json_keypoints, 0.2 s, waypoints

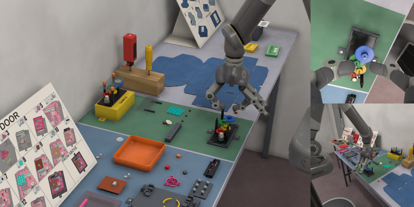R 432 -118 90, 0 2 -100, -95 -31 0, 23, tips 0 -24 158, 30 125 157, 0 22 160, -30 125 157. Base. Camera -36 1360 1002, 39 -77 -50, -89 -46 1
{"arm": {"points": [432.6, -121.0, 210.2, 452.6, -111.7, 90.3, 412.1, -125.2, 90.1], "thumb": [0.0, -24.0, 157.7], "index": [30.3, 124.6, 157.2], "middle": [0.0, 22.0, 160.0], "ring": [-30.3, 124.8, 156.9]}, "base": [0.0, 0.0, 0.000]}

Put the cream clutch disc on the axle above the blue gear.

{"arm": {"points": [449.7, -119.4, 213.1, 464.0, -103.1, 93.1, 428.6, -128.6, 93.3], "thumb": [0.0, -24.6, 157.7], "index": [30.3, 124.5, 157.4], "middle": [0.0, 22.3, 159.9], "ring": [-30.3, 124.8, 156.8]}, "base": [-0.1, -0.1, 0.000]}
